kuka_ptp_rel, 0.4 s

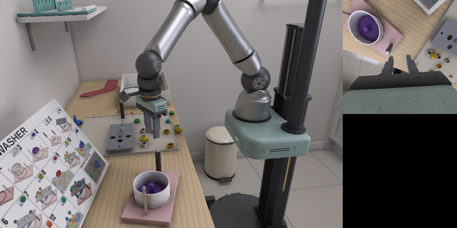R joints 8 31 47 104 -27 56 20, 478 234 955, 1 0 -100, 50 -86 0, 36. Torso joints 485. Base. Camera 489 995 1372, -9 -90 -42, -99 11 -3

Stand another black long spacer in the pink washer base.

PTP_REL {A1 11.60, A2 -0.11, A3 0.80, A4 1.59, A5 -0.52, A6 -0.69, A7 -11.79}
